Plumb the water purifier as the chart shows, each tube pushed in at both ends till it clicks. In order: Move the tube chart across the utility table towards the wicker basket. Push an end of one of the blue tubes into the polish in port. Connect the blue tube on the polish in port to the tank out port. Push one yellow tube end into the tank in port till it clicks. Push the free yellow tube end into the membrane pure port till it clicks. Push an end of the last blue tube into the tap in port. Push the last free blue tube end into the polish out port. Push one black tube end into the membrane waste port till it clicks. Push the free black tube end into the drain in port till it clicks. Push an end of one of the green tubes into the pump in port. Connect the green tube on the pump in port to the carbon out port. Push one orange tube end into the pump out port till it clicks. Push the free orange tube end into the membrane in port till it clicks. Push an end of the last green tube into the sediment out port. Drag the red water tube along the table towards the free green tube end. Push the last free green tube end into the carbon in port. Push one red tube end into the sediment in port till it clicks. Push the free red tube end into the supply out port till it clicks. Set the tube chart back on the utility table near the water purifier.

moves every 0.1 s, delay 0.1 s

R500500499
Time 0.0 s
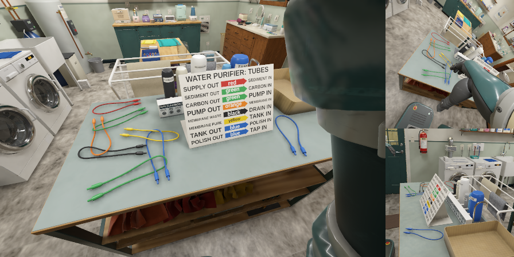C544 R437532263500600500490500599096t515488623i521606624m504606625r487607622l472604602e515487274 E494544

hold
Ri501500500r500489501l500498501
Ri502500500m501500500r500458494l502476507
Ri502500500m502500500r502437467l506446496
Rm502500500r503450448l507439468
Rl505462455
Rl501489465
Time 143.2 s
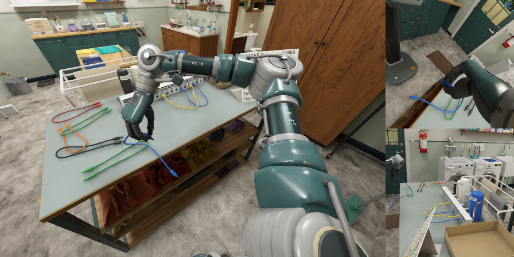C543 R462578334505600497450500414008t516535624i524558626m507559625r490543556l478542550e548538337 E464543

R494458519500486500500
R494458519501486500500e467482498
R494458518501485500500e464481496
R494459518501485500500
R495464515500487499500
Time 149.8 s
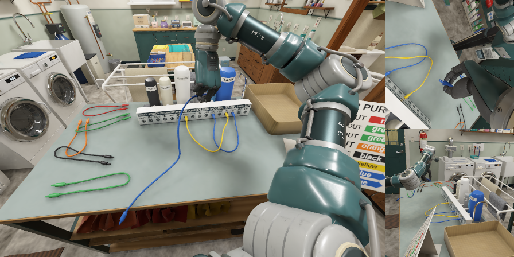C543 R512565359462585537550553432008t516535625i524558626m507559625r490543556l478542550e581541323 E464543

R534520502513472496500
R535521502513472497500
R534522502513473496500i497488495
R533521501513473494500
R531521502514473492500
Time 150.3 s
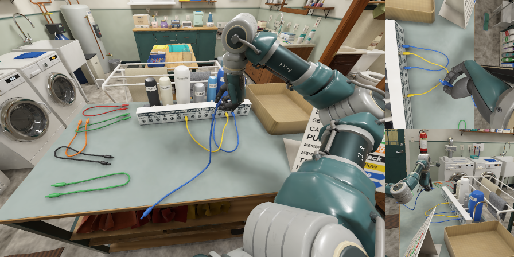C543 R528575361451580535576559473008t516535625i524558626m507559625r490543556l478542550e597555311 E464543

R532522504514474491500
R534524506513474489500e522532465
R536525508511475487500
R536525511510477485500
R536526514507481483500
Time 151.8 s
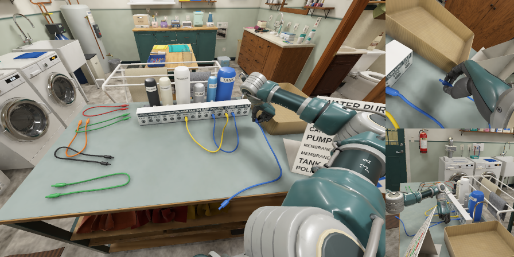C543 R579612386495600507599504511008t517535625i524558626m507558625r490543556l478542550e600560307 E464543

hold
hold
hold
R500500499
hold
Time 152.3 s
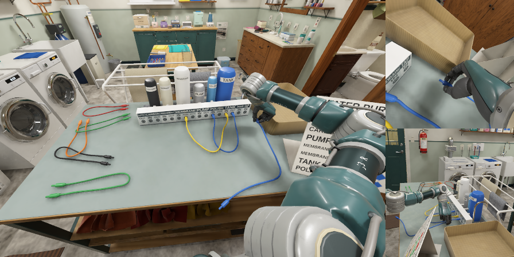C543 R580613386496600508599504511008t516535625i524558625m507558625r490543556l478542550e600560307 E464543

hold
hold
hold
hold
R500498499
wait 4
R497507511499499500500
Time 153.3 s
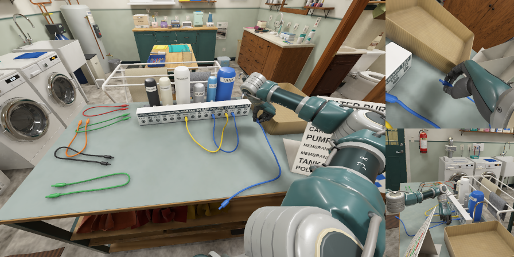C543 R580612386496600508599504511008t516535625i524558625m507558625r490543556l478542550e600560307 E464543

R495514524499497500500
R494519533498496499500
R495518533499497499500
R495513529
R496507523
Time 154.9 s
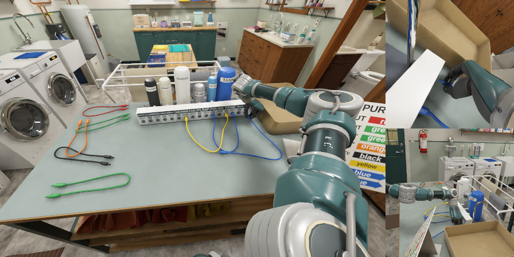C543 R576622407496600505599503515008t516535625i524558625m507558625r490543556l478542550e584556323 E464543

R499499507
R499498506
R498498504
R499499502
hold
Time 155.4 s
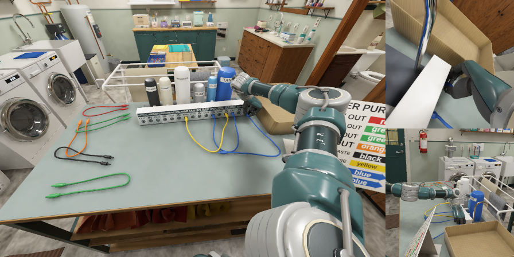C543 R576622410496600505599503515008t515535625i524558625m506559626r490543556l478542550e581556325 E464543

hold
hold
Rt504529487i497484494m499486493l500500501
R499498499501501500500t505534483i496482492m499484491
R499498500501502500500t505535483i496481492m499483491
R499498502500503500500l501500500
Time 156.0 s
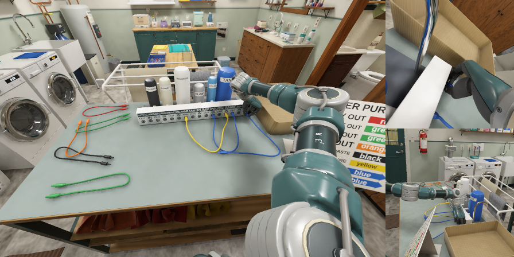C543 R576622411496600506599503514008t515536624i522558626m507558625r490543556l478542551e580556326 E464543

R498499504500504500500i498480491
R497499506501505501500
hold
Rt507535483i495483493m497482491
R496498503501500500500
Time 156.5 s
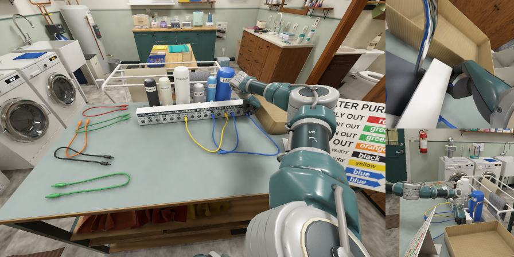C543 R576622412496600506600504507007t512536624i523557625m511559625r490543556l478542551e577556328 E464543

hold
Rt510535483i498482492m494481490
hold
R495498502
R494497504t511535482i496483492m494480489
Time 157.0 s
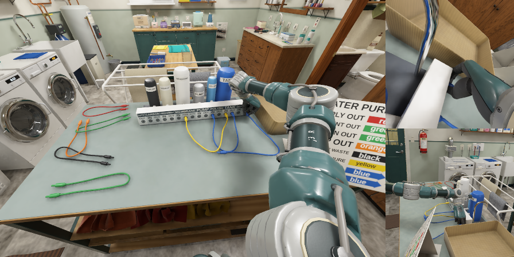C543 R576622412496600506600503507007t513536624i525556625m511559625r490543556l478542551e577556329 E464543

hold
R494497503
R494496501
R494497501t511534483
hold
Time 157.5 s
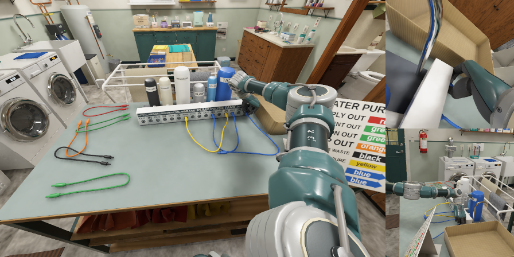C543 R575622412496600506600503507007t514536624i524558626m509559625r490543556l478542551e576556329 E464543

R495498502
R496498502
R497498502
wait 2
R497498500501500501500t506518493i498490496m497489495
R498498498t501500500i500499500m500499500
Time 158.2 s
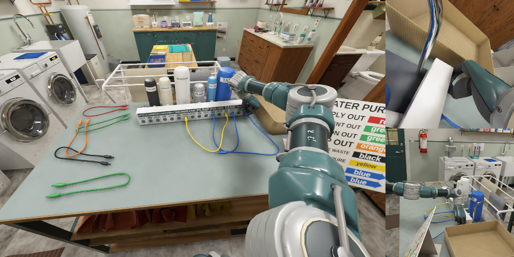C543 R575622412496600506600504507008t515536624i524559626m508559625r490543556l478542551e576556329 E464543

R498498497t500499500i500501500m500501500
R498498497501500500500t500499500i500501500m501501500
Rt500498499i500501499m500501499
R499499496501502500500t500497500i500501499m500501499
R500500491503507499500t500494500i500504499m499504499r500498504l500498502
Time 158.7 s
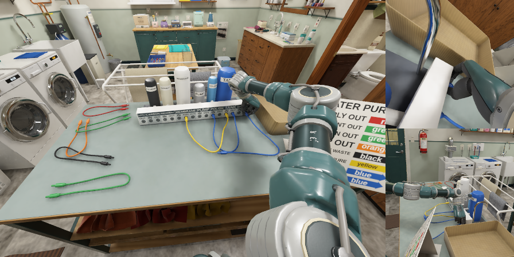C543 R575622412496600507600504506015t515533624i524563626m509563626r490543556l478542551e578555327 E464543

R502501485505512497500m499504499r500499503l500499503
R503502483505515497500m497503499r500498507l501498506
R503502484505514498500i499500500m498499500r500500504l500499504
R501501489503509499500i500499500r500500504
Rr500500502l500500502
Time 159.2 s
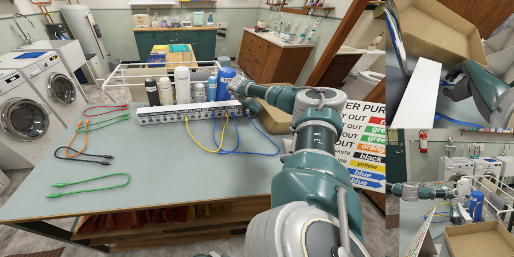C543 R576623406502599516599500484022t515529624i523565625m506565625r490542563l478540557e581556326 E464543

Rr500500502
Rt500502500i500498500m500497500r500499503l501499502
R500499499t500504500i500495500m500495500r500499502
Rt500504500m500495500
Rt500504500i500495500m500495500
Rt500504500i500495500m500495500
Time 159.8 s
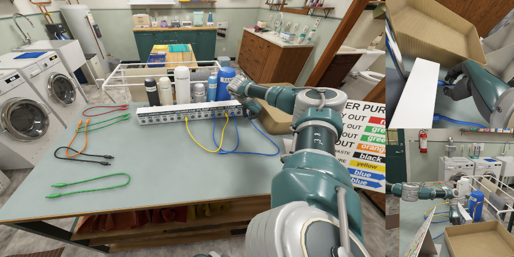C543 R576623406502599516599500484012t515533624i524560625m506560626r490540566l479539559e581556326 E464543

Rt500504500i500495500m500494500
Rt500504500i500495500m500494499
Rt500505500i500494500m500493499
Rt500506500i500494500m500493499
Rt500502500i500497500m500495499
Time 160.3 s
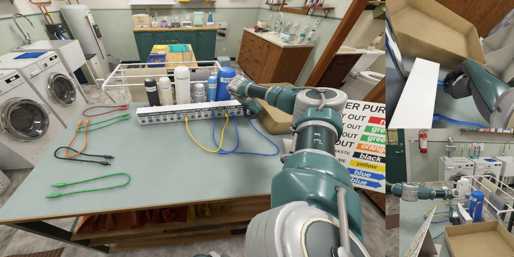C543 R576623406502599516599500484005t515535625i524554626m507556627r490540566l479539559e581556326 E464543

Rt501515495i498492497m499491496r500500499
Rt503529489i496485494m498484492r500500497l500501498
Rt505540480i494481491m497479488l501500497
Rr500500497l501501497
Rt504541480r500500497l501501498
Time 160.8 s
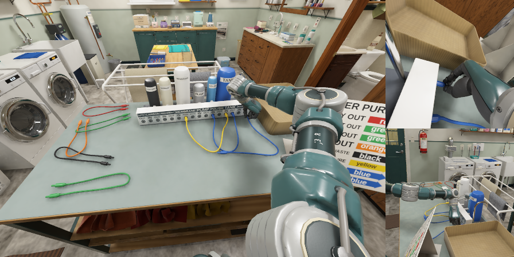C543 R576623406502599516599500484002t516536625i525551626m508553627r490540563l479539556e580556326 E464543

Ri493480491m497480488r500500497l501500498
Rr500500497l500500498
R500499500r500500497l500500498
R501499500m498479488l500500498
Rr500501497l500501498
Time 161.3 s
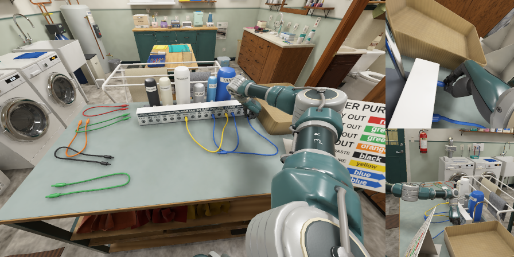C543 R576623406502599515599500484001t515536625i524551626m506553627r490540559l479540553e580556326 E464543

R501499500
Rl500501499
Rr499501499l500501499
hold
Rr499501499
R500499501r500501499
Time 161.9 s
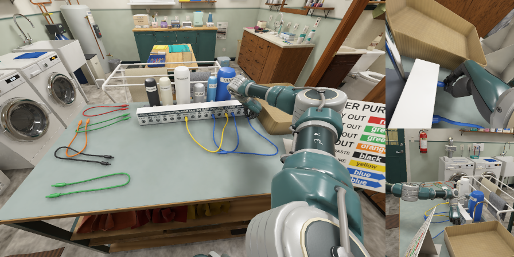C543 R577623406502599515599500484001t515536625i524551626m506553627r490542556l478542551e581556326 E464543

R498500503501503500500
R496500507501507500500
R495499509502508500500r500501500
R494498511502508501500
R495498511
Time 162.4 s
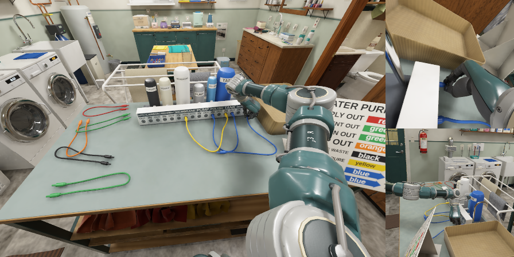C543 R576623408504599515597500474001t515536625i524551626m506553627r490543556l478542551e576557330 E464543

R494498509
R495497508502500500500
R495497508
R495497509
R496497509
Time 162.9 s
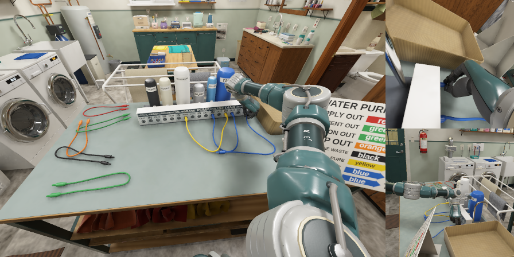C543 R576622409504599515596500472001t515537625i524551626m506553627r490543556l478542551e574557331 E464543

R496497508t504536483i494482492m498481489
Rt504531487i495484493m499484491
R494497506t503526490i496487495m499486493r500499501l500500501
R493498506t502521493i495490496m499488495r500499502l501499502e494497503
Rt501515495i495493497m499491496r500499503l501499503
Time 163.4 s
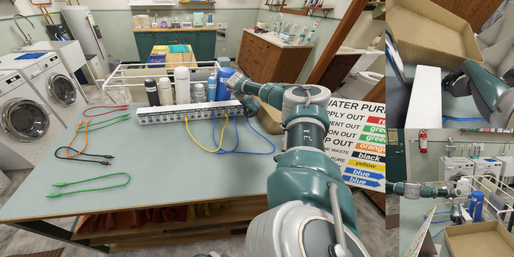C543 R576621409504599515596500472001t516536626i527551626m508553627r490542557l478541552e574556331 E464543

R493499506502498501500t500514496i495493498m497492497r500499504l501499503
R496501503501494501500
R499501501500490500500
R501501499499490500500r500499502l500500502
R501501497500492500500
